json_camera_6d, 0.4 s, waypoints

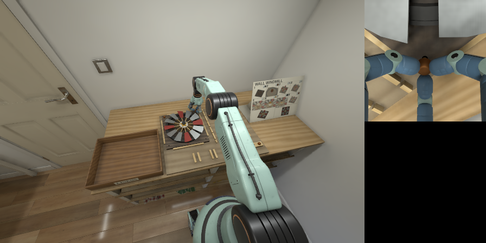R 106 -85 958, 0 64 77, -46 -68 57, 12, tips 0 -15 133, 12 7 132, -12 6 132. Base. Head -12 50. Camera 1562, 0 -64 -77
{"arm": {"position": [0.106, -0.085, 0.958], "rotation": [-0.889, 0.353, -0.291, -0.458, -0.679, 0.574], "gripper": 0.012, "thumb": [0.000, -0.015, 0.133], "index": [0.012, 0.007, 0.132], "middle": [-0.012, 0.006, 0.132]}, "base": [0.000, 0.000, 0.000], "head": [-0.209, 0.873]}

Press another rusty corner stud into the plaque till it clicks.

{"arm": {"position": [0.106, -0.085, 0.960], "rotation": [-0.889, 0.354, -0.291, -0.458, -0.679, 0.573], "gripper": 0.000, "thumb": [0.000, -0.011, 0.130], "index": [0.008, 0.004, 0.130], "middle": [-0.007, 0.003, 0.129]}, "base": [0.000, 0.000, 0.000], "head": [-0.206, 0.871]}
